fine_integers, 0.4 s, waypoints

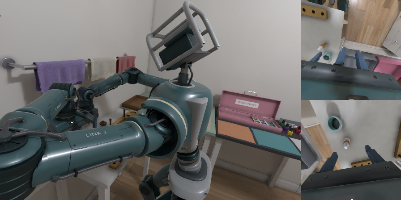R 437 91 130, -1 0 -100, 1 -100 0, 86. L 350 270 206, 1 0 -100, 0 100 0, 30. Base. Camera -58 582 586, 32 -88 -36, -92 -38 10
43724,9124,13016,31392,111,-102,8590,35049,27038,20613,-7,31312,-58,2978,0,0,0

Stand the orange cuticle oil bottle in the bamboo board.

43964,11169,10616,31417,-1,2,7590,35015,27091,20533,-17,31303,-218,2978,-15,4,0
